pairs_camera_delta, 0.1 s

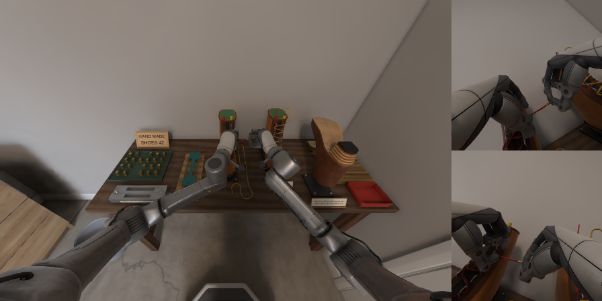R 117 -55 731, -47 -3 88, -1 -100 -3, 0, tips 18 44 122, 20 57 124, 7 48 68, -11 46 60. L 53 -55 727, 32 -9 94, -6 99 12, 6, tips 17 -35 122, 19 -66 124, 7 -47 80, -11 -43 71. Base. Head 0 42. Camera 619, 0 -74 -67

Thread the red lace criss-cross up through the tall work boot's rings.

R: position x=+0 y=+0 z=+0 thumb thumb_x=+1 thumb_y=+6 thumb_z=-3 index index_x=+1 index_y=-5 index_z=-2 middle middle_x=+0 middle_y=+0 middle_z=+0 ring ring_x=+0 ring_y=+0 ring_z=+0 | L: position x=+2 y=+0 z=+4 rotation rx=+0.4 ry=-0.7 rz=+0.1 grip=-1 thumb thumb_x=+0 thumb_y=+0 thumb_z=+0 index index_x=+0 index_y=+0 index_z=+0 middle middle_x=+0 middle_y=+0 middle_z=+0 ring ring_x=+0 ring_y=+0 ring_z=+0 | base forward=+0 left=+0 turn_left=+0.0
